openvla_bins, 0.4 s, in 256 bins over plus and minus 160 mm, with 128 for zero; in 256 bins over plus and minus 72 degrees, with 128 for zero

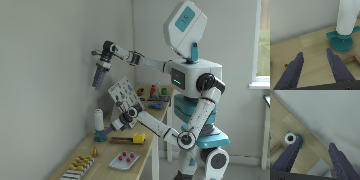R -240 -21 1744, -34 93 15, -40 -28 87, 68. L -173 247 1596, -67 53 51, 44 -27 86, 56. Base. Camera 739, -4 -96 -26

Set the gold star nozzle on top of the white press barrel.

129 70 148 124 120 150 135 111 153 79 120 119 112 112 128 128 128
